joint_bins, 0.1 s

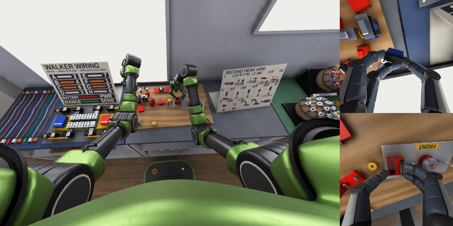R joints -8 26 95 31 -105 126, 597 -107 805, -5 -13 -99, -25 -96 14, 32, tips 0 -26 145, 12 24 146, -12 24 146. L joints -6 39 73 -39 -98 -117, 701 225 822, -1 1 -100, 37 93 1, 15, tips 0 19 143, 12 -29 147, -12 2 142. Torso joints 475. Base. Camera 101 -6 1463, 49 -4 -87, -8 -100 0

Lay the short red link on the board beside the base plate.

121 134 117 126 138 133 71 128 128 128 128 128 128 128 128 128 129 118 148 134 123 114 0 128 127 128 128 129 128 128 128 128 128 128 128 128
